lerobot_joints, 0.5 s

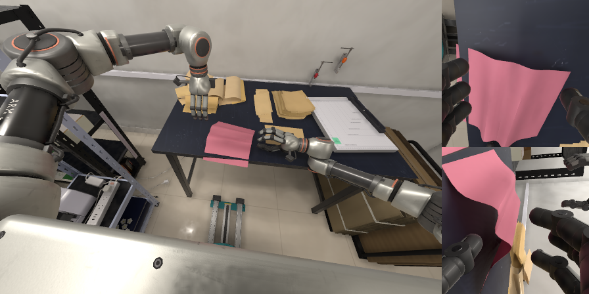R joints 50 50 -85 90 -6 40 59, 572 -114 823, 15 98 -12, 2 12 99, 62, tips 0 -41 145, 23 22 147, 0 39 146, -23 22 147. L joints 102 27 -102 74 -78 87 44, 620 150 929, 0 0 -100, 100 0 0, 85, tips 0 52 145, 23 -50 147, 0 -50 146, -23 -50 147. Torso joints 596. Camera 124 10 1319, 61 8 -79, 13 -99 0
{"right_j1.pos": 50.0, "right_j2.pos": 50.5, "right_j3.pos": -84.6, "right_j4.pos": 89.9, "right_j5.pos": -6.0, "right_j6.pos": 39.6, "right_j7.pos": 58.5, "right_grip.pos": 49, "right_thumb_x.pos": 0.0, "right_thumb_y.pos": -40.7, "right_thumb_z.pos": 144.9, "right_index_x.pos": 23.0, "right_index_y.pos": 21.8, "right_index_z.pos": 146.6, "right_middle_x.pos": 0.0, "right_middle_y.pos": 39.1, "right_middle_z.pos": 146.5, "right_ring_x.pos": -23.0, "right_ring_y.pos": 21.8, "right_ring_z.pos": 146.6, "left_j1.pos": 101.6, "left_j2.pos": 27.5, "left_j3.pos": -102.3, "left_j4.pos": 73.5, "left_j5.pos": -78.1, "left_j6.pos": 86.5, "left_j7.pos": 44.3, "left_grip.pos": 67, "left_thumb_x.pos": 0.0, "left_thumb_y.pos": 52.4, "left_thumb_z.pos": 145.1, "left_index_x.pos": 23.0, "left_index_y.pos": -50.2, "left_index_z.pos": 146.8, "left_middle_x.pos": 0.0, "left_middle_y.pos": -50.2, "left_middle_z.pos": 146.5, "left_ring_x.pos": -23.0, "left_ring_y.pos": -50.4, "left_ring_z.pos": 146.7, "t1.pos": 595.8}

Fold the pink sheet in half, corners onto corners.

{"right_j1.pos": 50.3, "right_j2.pos": 47.7, "right_j3.pos": -84.9, "right_j4.pos": 87.9, "right_j5.pos": -6.0, "right_j6.pos": 38.8, "right_j7.pos": 58.5, "right_grip.pos": 49, "right_thumb_x.pos": 0.0, "right_thumb_y.pos": -40.9, "right_thumb_z.pos": 144.6, "right_index_x.pos": 23.0, "right_index_y.pos": 19.2, "right_index_z.pos": 146.9, "right_middle_x.pos": 0.0, "right_middle_y.pos": 39.1, "right_middle_z.pos": 147.0, "right_ring_x.pos": -23.0, "right_ring_y.pos": 19.2, "right_ring_z.pos": 146.9, "left_j1.pos": 101.6, "left_j2.pos": 27.5, "left_j3.pos": -102.3, "left_j4.pos": 73.4, "left_j5.pos": -78.1, "left_j6.pos": 86.5, "left_j7.pos": 44.3, "left_grip.pos": 68, "left_thumb_x.pos": 0.0, "left_thumb_y.pos": 52.5, "left_thumb_z.pos": 145.2, "left_index_x.pos": 23.0, "left_index_y.pos": -49.8, "left_index_z.pos": 147.0, "left_middle_x.pos": 0.0, "left_middle_y.pos": -49.4, "left_middle_z.pos": 146.5, "left_ring_x.pos": -23.0, "left_ring_y.pos": -51.0, "left_ring_z.pos": 146.4, "t1.pos": 595.8}
